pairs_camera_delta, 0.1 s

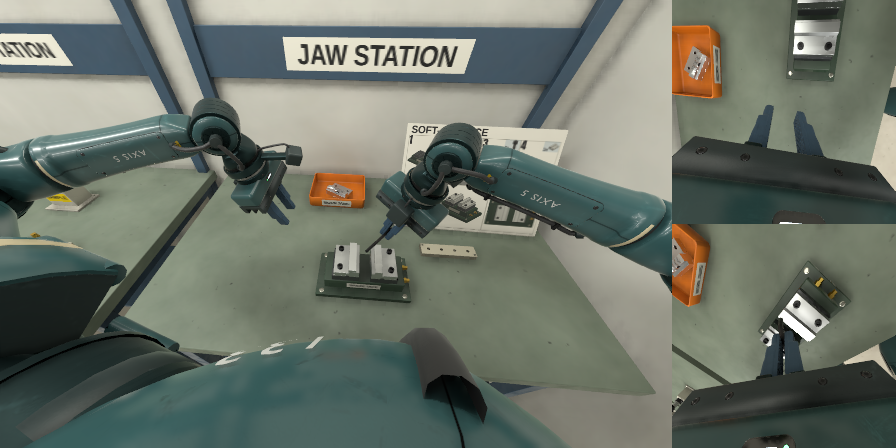R 110 16 470, -22 53 82, 68 69 -26, 5. L -108 -26 483, 29 54 79, -23 84 -49, 30. Base. Head 20 46. Camera 521, 0 -69 -72

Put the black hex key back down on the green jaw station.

R: position x=-5 y=-4 z=-5 rotation rx=+8.0 ry=-6.5 rz=+7.7 grip=-5 | L: position x=+28 y=+5 z=-14 rotation rx=-9.5 ry=-3.3 rz=-14.2 | base forward=+0 left=+0 turn_left=+0.0
